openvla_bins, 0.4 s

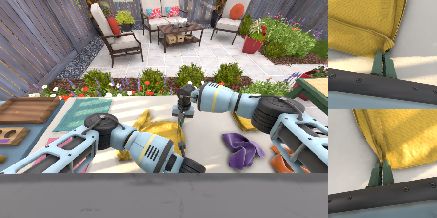R 94 88 651, -6 79 61, -99 -10 3, 5. L 78 264 508, 1 38 92, 99 10 -6, 4. Base. Head 0 52. Camera 1363, 0 -62 -78

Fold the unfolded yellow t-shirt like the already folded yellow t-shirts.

114 109 109 128 132 125 11 113 110 109 128 131 126 10 128 128 128 128 128
